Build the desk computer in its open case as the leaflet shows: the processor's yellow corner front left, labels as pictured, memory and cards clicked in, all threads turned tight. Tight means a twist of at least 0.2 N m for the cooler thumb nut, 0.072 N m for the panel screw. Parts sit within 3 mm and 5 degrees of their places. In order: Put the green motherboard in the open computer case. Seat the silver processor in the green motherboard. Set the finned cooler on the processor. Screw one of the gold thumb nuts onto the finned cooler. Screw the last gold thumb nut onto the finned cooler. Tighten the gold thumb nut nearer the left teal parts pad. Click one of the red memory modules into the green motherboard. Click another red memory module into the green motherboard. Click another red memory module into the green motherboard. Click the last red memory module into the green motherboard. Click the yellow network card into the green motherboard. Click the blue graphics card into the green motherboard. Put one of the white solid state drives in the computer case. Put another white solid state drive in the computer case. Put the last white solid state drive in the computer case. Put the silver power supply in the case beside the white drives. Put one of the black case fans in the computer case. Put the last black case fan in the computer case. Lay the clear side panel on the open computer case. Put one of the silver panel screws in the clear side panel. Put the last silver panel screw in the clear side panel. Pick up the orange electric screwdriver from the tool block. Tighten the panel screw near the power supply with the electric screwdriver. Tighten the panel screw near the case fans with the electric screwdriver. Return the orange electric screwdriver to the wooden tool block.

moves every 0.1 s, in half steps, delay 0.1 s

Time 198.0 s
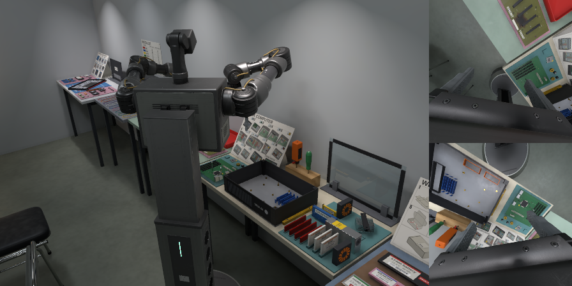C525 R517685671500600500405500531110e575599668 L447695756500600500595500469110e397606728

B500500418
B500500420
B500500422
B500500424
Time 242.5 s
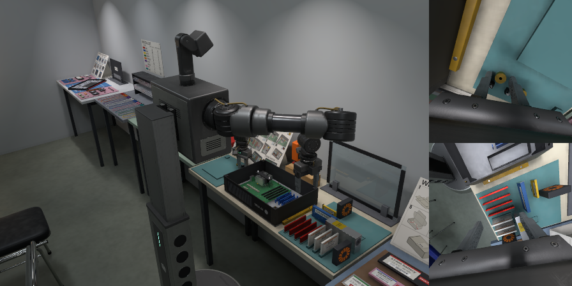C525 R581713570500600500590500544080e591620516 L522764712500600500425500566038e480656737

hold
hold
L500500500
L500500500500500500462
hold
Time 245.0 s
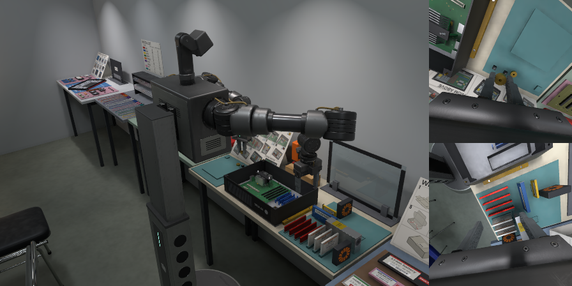C525 R581713570500600500590500544080e591620516 L523737712500600500420500560024e479640742

L520500463500414500500
L524502456500402500500
L524502456500398500500e534510474
L524502456500398500500e541498472
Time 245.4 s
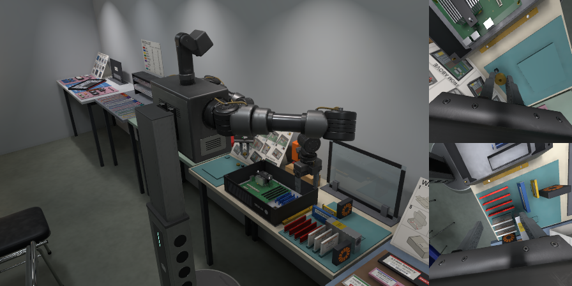C525 R581713570500600500590500544080e591619516 L527738704500600500400500505024e485644738

L524500456500398500500e541492472
L524500456500396500500e539498471
L524500456500396500500e537502470
L524500456500398500500e538498468
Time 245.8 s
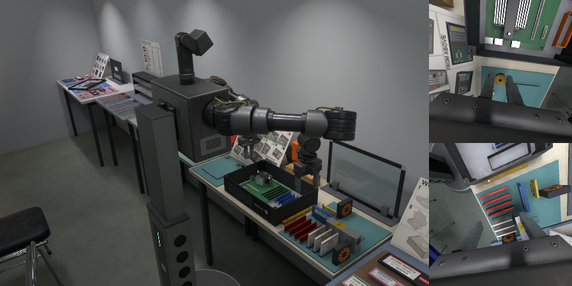C525 R581713570500600500590500544080e591619516 L532738695500600500422500437024e493643732

L523500458500400500500e533504469
L521500461500408500500e530504470
L519504465500418500500e529498471
L517508471500428500500
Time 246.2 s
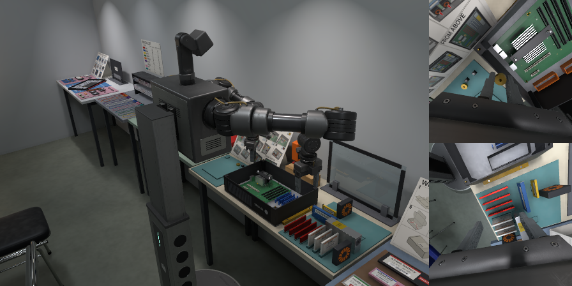C525 R581713570500600500590500544080e591619516 L536738688500600500471500404024e498644727

L516514472498434499500
L514520471498436499500
L515522474500438500500
L512524479500450500500
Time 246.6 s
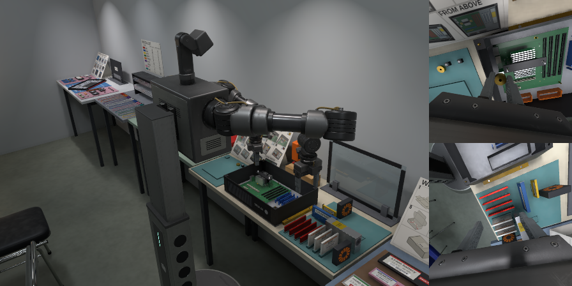C525 R581713570500600500590500544080e591619516 L540741681500600500525500403024e502649721

L508522484500464500500
L503514492501482498500
hold
hold
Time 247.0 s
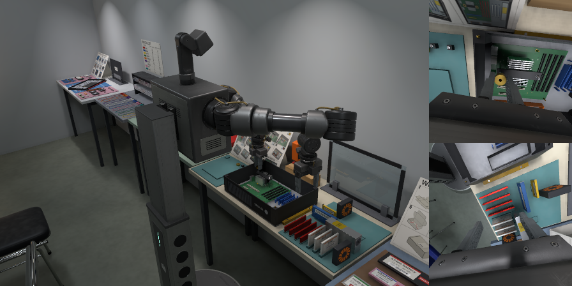C525 R581713570500600500590500544080e591619516 L542745678500600500546500411024e503652718

L500500500500500500500
hold
hold
L500508500
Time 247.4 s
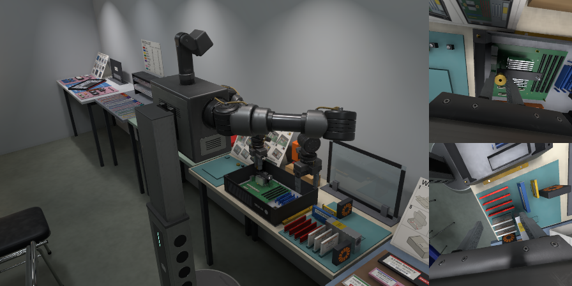C525 R581713570500600500590500544080e591619516 L542745678500600500546500411024e503652718

L497514501
L497516501
L500510500
L500506500
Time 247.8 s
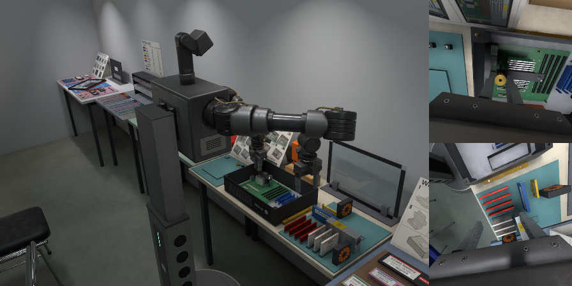C525 R581713570500600500590500544080e591619516 L541748678500600500546500411024e503654718

L500504500
hold
hold
hold
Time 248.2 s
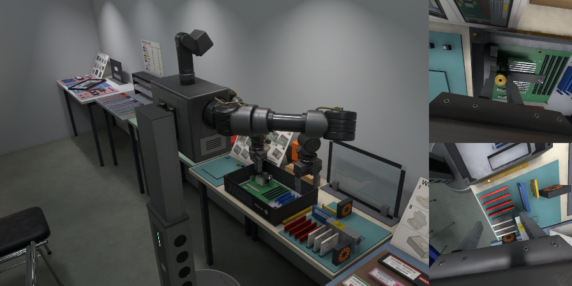C525 R581713570500600500590500544080e591619516 L541748678500600500546500411024e503655717

L500504500
L500508500
hold
hold
L500502500500548500500e507484500
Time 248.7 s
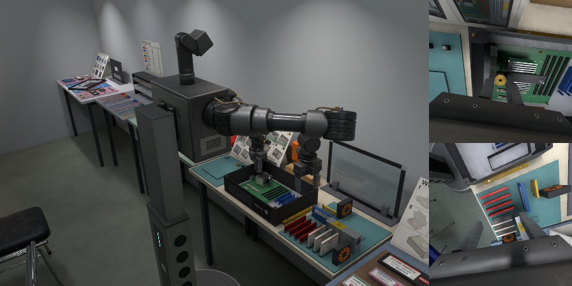C525 R581713570500600500590500544080e591619516 L541749678500600500546500411024e503655717

L500502500500596500500
L500502500500622500500
L500502500500622500500e519466493
L500502500500622500500
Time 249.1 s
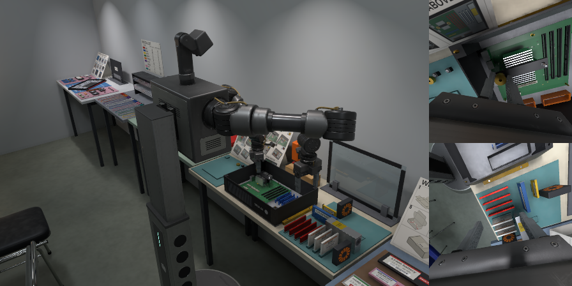C525 R581713570500600500590500544080e591619516 L541749678500600500484500401024e505649717

L500502500500624500500
L499502502500624500500
L499502502500624500500e518468488
L501502503500624500500
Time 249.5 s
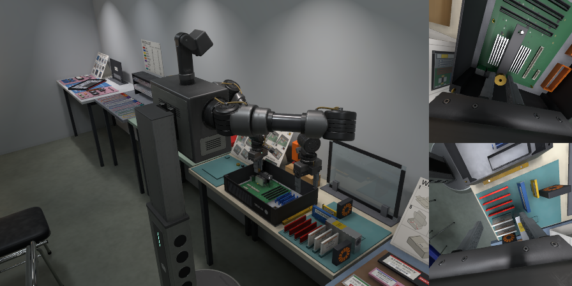C525 R581713570500600500590500544080e591619516 L541749678500600499414500449024e509643715

L501502503500622500500e511482491
L501502503501622498500e501500498
L502500501501622498500e501502498
L502500501501622498500e501500498
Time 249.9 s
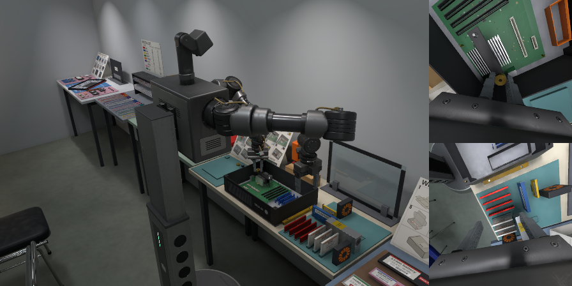C525 R581713570500600500590500544080e591619516 L541749678500600499403500523024e510641714

L502500501501624498500e500502500
L502500501500624500500e500502500
L502500501500624500500e500500500
L502500501500624500500e501498498
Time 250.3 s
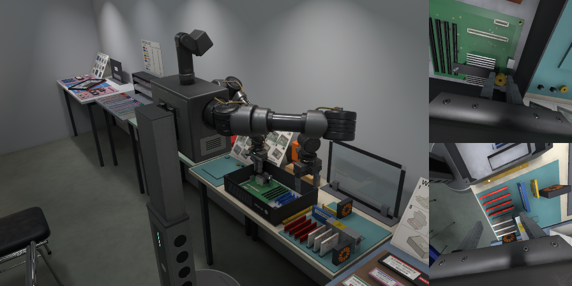C525 R581713570500600500590500544080e591619516 L541749678499600500454500589024e510641714

L502500501498622499500e500498500
L502500501498624499500e499500502
L502500501498624499500e498504503
L503500499498624499500e499504502
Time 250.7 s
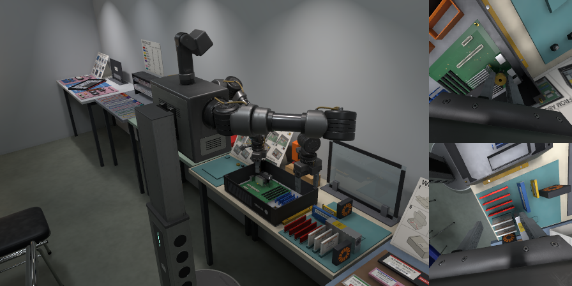C525 R581713570500600500590500544080e591619516 L541749678499600500548500588024e510641714

L503500499498624499500e500498500
L503500499500624500500e501498498
L501500498500622500500
L501500498500624500500
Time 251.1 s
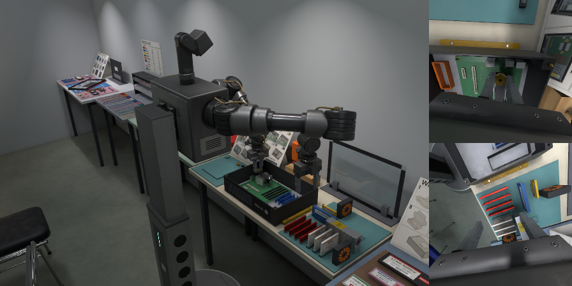C525 R581713570500600500590500544080e591620516 L541749678500600500598500520024e511640713

L501500498500616500500
L500500500500576500500
hold
hold
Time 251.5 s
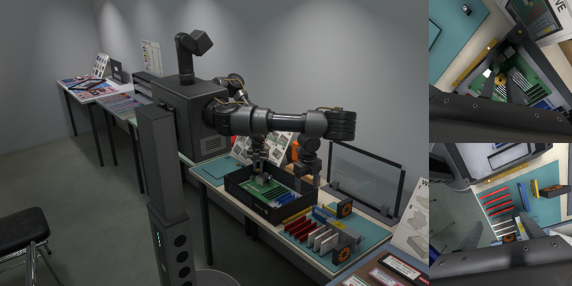C525 R581713570500600500590500544080e591619516 L541749678500600500590500457024e513636711

hold
L500500500500452500510
L500500500500406500509
L500500500500380500500
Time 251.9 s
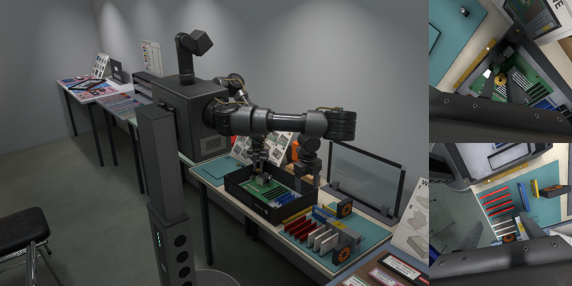C525 R581713570500600500590500544080e591619516 L541749678500600500597500475034e512638712

L500500500500380500500
L499500502500378500500
L498500499500378500500
L500500500500378500500
